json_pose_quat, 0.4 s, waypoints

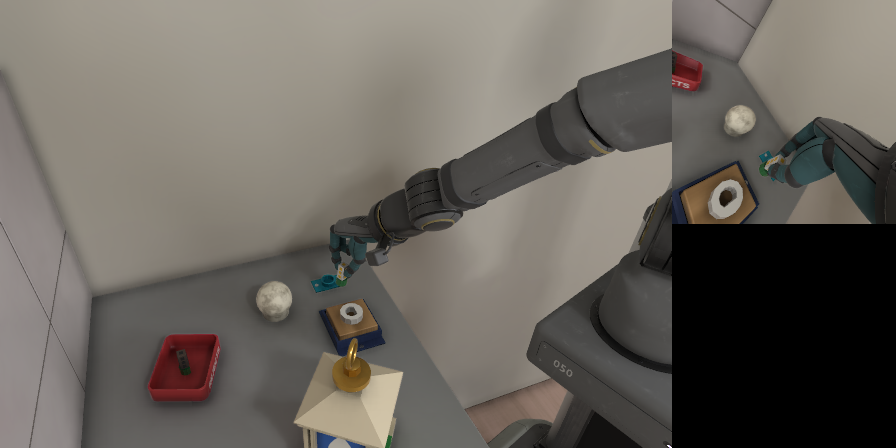R 327 -343 92, 10 -12 -99, 13 -98 13, 2, tips 13 29 104, 13 49 106, 6 38 53. Base. Camera 672 115 580, -48 -66 -58, -81 59 -1
{"arm": {"position": [0.327, -0.343, 0.092], "rotation": [0.061, 0.995, 0.066, 0.045], "gripper": 0.002, "thumb": [0.013, 0.029, 0.104], "index": [0.013, 0.049, 0.106], "middle": [0.006, 0.038, 0.053]}, "base": [0.000, 0.000, 0.000]}

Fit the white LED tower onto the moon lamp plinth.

{"arm": {"position": [0.339, -0.306, 0.083], "rotation": [0.003, 0.987, -0.160, 0.006], "gripper": 0.000, "thumb": [0.014, 0.037, 0.102], "index": [0.014, 0.041, 0.103]}, "base": [0.000, 0.000, 0.001]}
